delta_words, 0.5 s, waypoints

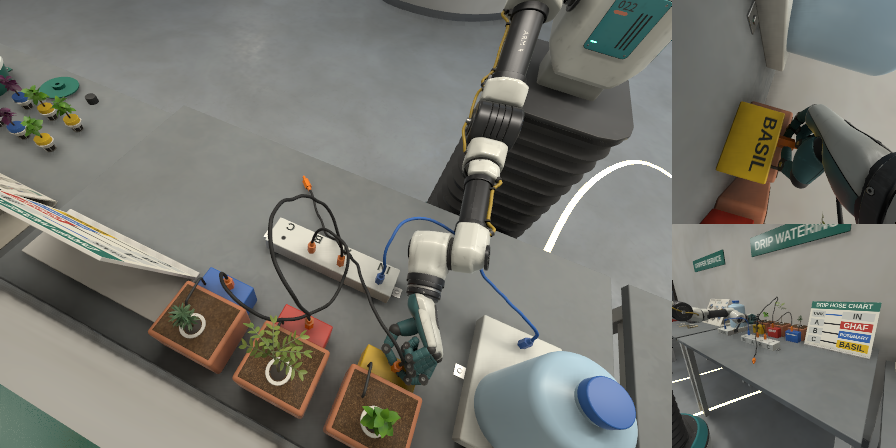R 147 601 98, -72 42 -56, 58 -9 -81, 1, tips 13 37 104, 18 60 107, 6 46 62, -10 43 56, -22 42 51. Base. Camera 681, 7 83 55, 100 -9 0

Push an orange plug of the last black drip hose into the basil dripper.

R right 1 down 9 away 3 tipaway 3 tipleft 2 close 1t508524483i507472479m500500500r500500500l501500500 B500500500
